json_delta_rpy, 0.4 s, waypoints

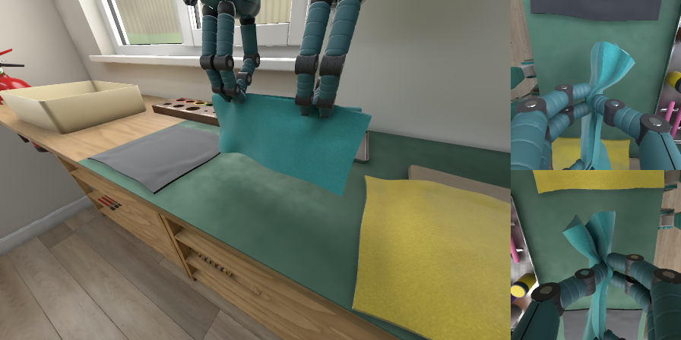R 428 58 162, 1 0 -100, -100 8 -1, 0, tips 0 4 141, 12 19 145, -12 21 146. L 437 182 162, 0 0 -100, 100 -9 0, 0, tips 0 4 141, 12 -13 145, -12 -12 145. Base. Head 25 35. Camera 188 37 212, 74 35 -57, 42 -91 0

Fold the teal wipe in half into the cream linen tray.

{"right": {"position": {"x": 1.4, "y": 1.8, "z": 2.7}, "rotation": {"roll": 0.3, "pitch": 0.4, "yaw": -0.2}, "thumb": {"thumb_x": 0.0, "thumb_y": 20.1, "thumb_z": -14.7}, "index": {"index_x": 0.0, "index_y": -20.5, "index_z": -8.1}, "middle": {"middle_x": 0.0, "middle_y": -23.8, "middle_z": -9.4}}, "left": {"position": {"x": 1.9, "y": 3.1, "z": 2.9}, "rotation": {"roll": -0.1, "pitch": 0.4, "yaw": -0.6}, "thumb": {"thumb_x": 0.0, "thumb_y": -21.0, "thumb_z": -13.2}, "index": {"index_x": 0.0, "index_y": 22.8, "index_z": -11.2}, "middle": {"middle_x": 0.0, "middle_y": 21.4, "middle_z": -10.4}}, "head": {"pan": -0.1, "tilt": 0.0}}
